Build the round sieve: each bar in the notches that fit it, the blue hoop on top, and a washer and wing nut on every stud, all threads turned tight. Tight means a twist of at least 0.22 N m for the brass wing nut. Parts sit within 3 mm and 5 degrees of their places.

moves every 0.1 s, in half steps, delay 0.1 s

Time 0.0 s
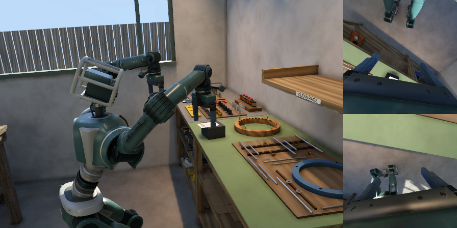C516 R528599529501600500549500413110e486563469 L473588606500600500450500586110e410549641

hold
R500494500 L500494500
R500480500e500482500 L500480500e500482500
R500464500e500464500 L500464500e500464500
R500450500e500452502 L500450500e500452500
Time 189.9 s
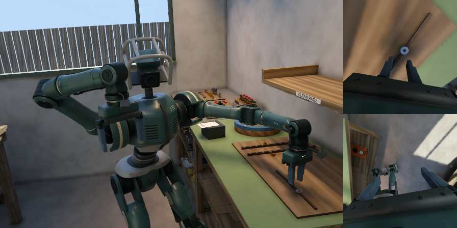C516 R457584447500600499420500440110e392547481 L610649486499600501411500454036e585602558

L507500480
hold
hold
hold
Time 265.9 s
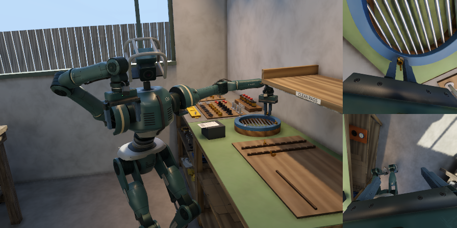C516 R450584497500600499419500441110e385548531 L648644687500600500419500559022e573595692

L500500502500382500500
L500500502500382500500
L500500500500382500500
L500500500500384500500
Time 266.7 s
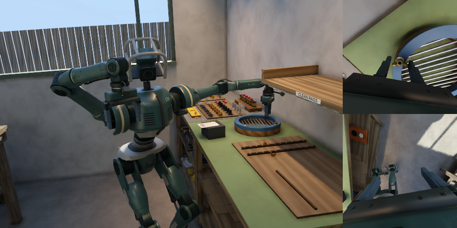C516 R450584497500600499420500441110e385548531 L648644687500600501450500414046e574595692

L500500500500382498500
L500500500500384500500
L500500500500390500460
L500500500500430500460
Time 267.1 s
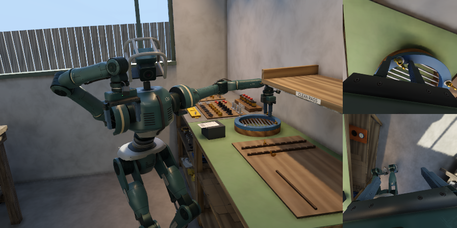C516 R450584497500600499420500441110e385548531 L648644687500600500530500405045e573595692

L500500500500472500460
hold
L500500500500508500500
L500500500500548500500
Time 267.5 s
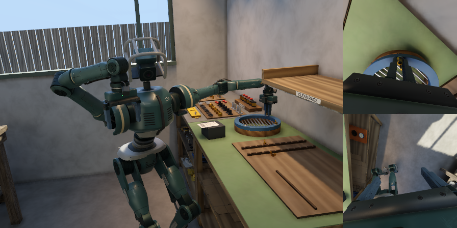C516 R450584497500600499420500441110e385548531 L648644687500600500549500413015e574595692

L500500500500590500500
L500500500500614500500
L500500500500618500500
L500500500500616500500
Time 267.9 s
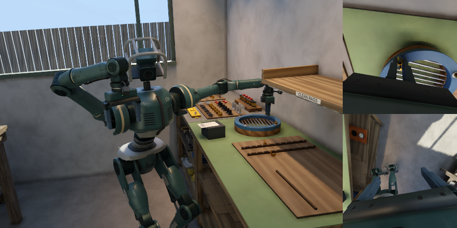C516 R450584497500600499420500441110e385548531 L648644687500600500489500401014e574594692

L500500500500616500500e500506502
L500500500500618500500
L500500498500618500500
L500500500500618500500
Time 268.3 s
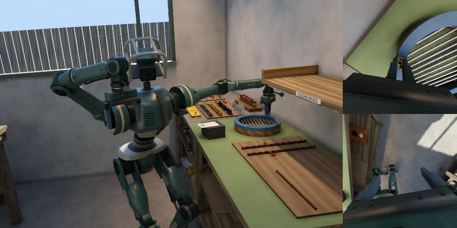C516 R450584497500600499420500441110e385548531 L648644687500600500419500441014e574595692

L500500500500618500500
L500500500500618500500
L500500500500616500500
L500500500500618500500
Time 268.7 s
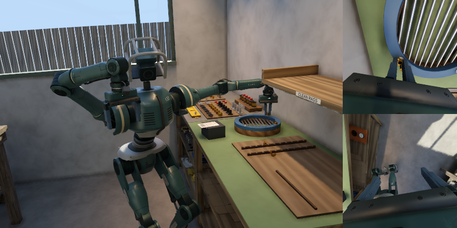C516 R450584497500600499420500441110e385548531 L648644687500600500402500520014e574595692

L500500500500610500500
L500500500500572500500
L500500500500528500500
hold
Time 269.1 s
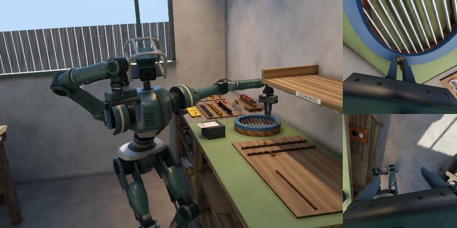C516 R450584497500600499420500441110e385548531 L648644687500600500433500574014e574595692

hold
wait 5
L498500500500454500532
L498500500500408500500
L500500500500384500500
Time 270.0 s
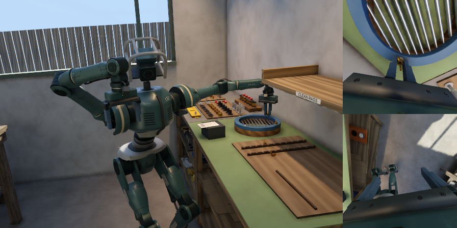C516 R450584497500600499420500441110e385548531 L648644687500600500419500559021e574595692

L500500500500384500500
L500502500500384500500
L500500500500382500500
L500500500500382500500
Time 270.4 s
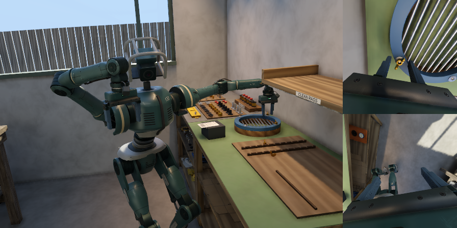C516 R450584497500600499420500441110e385548531 L648644687500600500402500480046e573594692

L500500500500384500500
L500500500500382498500
L500500500500382498500e502504504
L500500500500384500500
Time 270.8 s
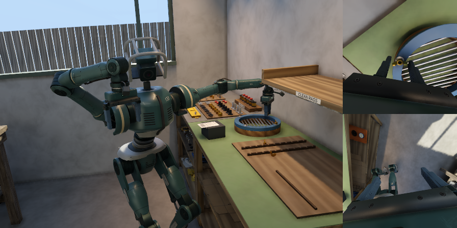C516 R450584497500600499420500441110e385548531 L648644688500600501449501414046e573594692

L502500498498384500500
L500500500500382500500
L500498500500388500460
L500500500500430500460
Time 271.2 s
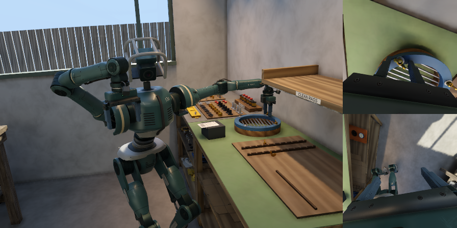C516 R450584497500600499420500441110e385548531 L648644687500600500529500404046e573595692

L500502500500472500460
L500500500500496500467
L500498500500508500500
L500500500500548500500
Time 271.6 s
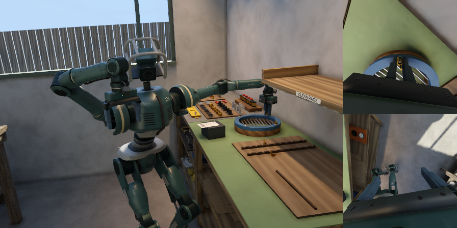C516 R450584497500600499420500441110e385548531 L648644687500600500549500413015e573595692

L500500500500590500500
L500500500500612500500
L500500500500616500500
L500500500500618500500
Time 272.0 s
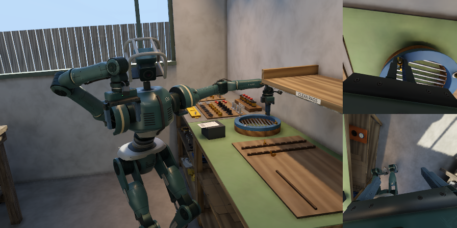C516 R450584497500600499420500441110e385548531 L648644687500600500489500401014e573595692

L500500500500618500500
L500500500502618500500
L500500500502618500500
L500500500500618500500
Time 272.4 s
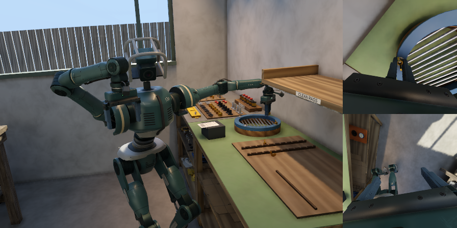C516 R450584497500600499420500441110e385548531 L648644687500600500419500442014e573595692

L500500500500616500500
L500500500500618500500
L498500500500620500500
L498500500500616500500
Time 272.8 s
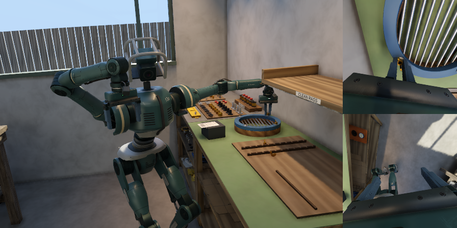C516 R450584497500600499420500441110e385548531 L648644687500600500402500521014e573595692

L498500500500608500500
L498500500500572500500
hold
hold
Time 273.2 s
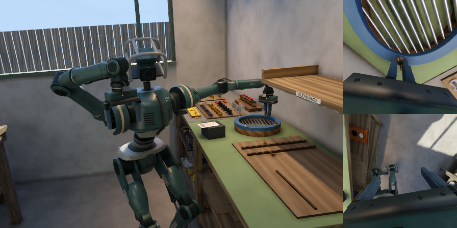C516 R450584497500600499420500441110e385548531 L648644687500600500433500574014e573594692

hold
L500500500500500500500
hold
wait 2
L498500500500452500532
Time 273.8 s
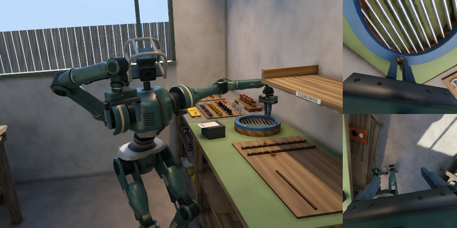C516 R450584497500600499420500441110e385548531 L648644687500600500434500575014e573594692

L498500500500406500500
L498500500500386500500
L500500500500384500500
L500500502500382500500
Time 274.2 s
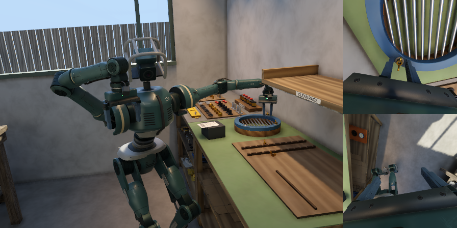C516 R450584497500600499420500441110e385548531 L648644687500600500405500532036e573594692

L500500500498382500500
L502498500498382500500
L502498500500382500500
L500500500500382500500
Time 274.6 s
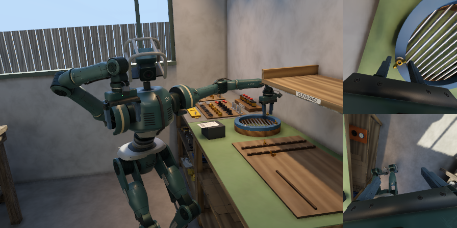C516 R450584497500600499420500441110e385548531 L648644687500600500413500451046e573594692

L500500500500382500500
L500500500500382500500
L500502500500382500500
L500500500500384500500
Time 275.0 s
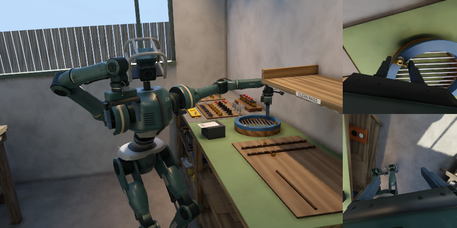C516 R450584497500600499420500441110e385548531 L648644688500600500478500402046e573594692

L500498500500392500460
L500500500500430500460
L500500500500472500460
L500500500500496500466
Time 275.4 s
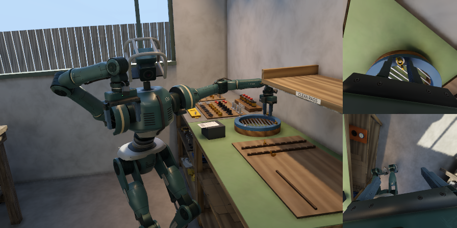C516 R450584497500600499420500441110e385548531 L648644687500600500547500412035e573593692

L500500500500508500500
L500500500500548500500
L500500500500590500500e498508502
L500500500500612500500
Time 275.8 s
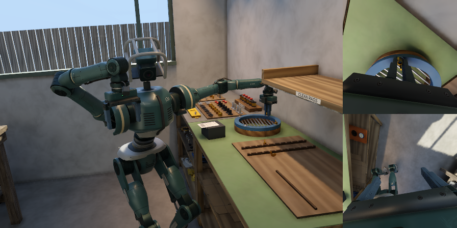C516 R450584497500600499420500441110e385548531 L648644687500600500537500407014e573593692

L500500500500616500500
L500500500500618500500
L500500500500618500500
L500500500500618500500
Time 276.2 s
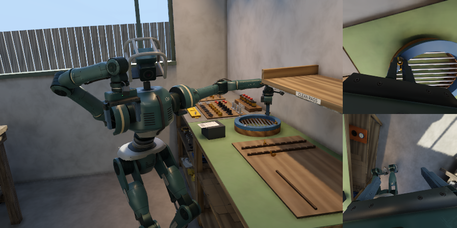C516 R450584497500600499420500441110e385548531 L648644687500600500459500409014e573594692

L500500500500618500500
L500500500500618500500
L500500500500618500500
L500500500500618500500
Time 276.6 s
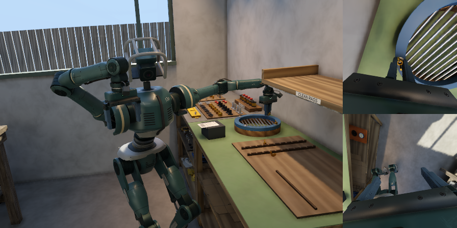C516 R450584497500600499420500441110e385548531 L648644687500600500405500470014e573594692

L500500500500618500500
L500500500500618500500
L500500500500610500500
L500500500500572500500
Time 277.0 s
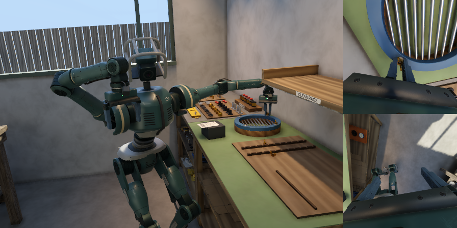C516 R450584497500600499420500441110e385548531 L648644687500600500413500550014e574594692

hold
L500500500500506500500
hold
hold
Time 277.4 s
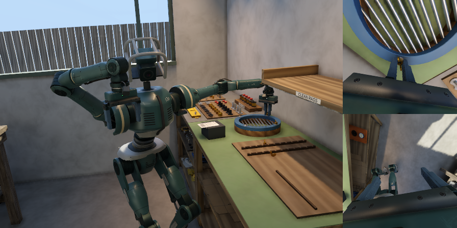C516 R450584497500600499420500441110e385548531 L648644687500600500434500575014e574594692

L500500500500452500532
L500500500500406500500
L500500500500384500500
L500500500500384500500
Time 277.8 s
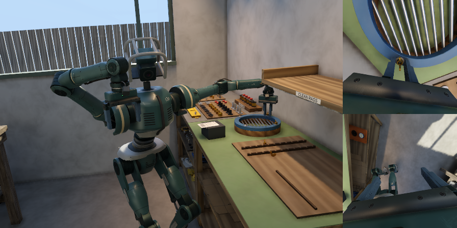C516 R450584497500600499420500441110e385548531 L648644687500600500414500551028e574594692

L500500500500382500500
L500500500500382500500
L500500500500384500500
L500500500500384500500
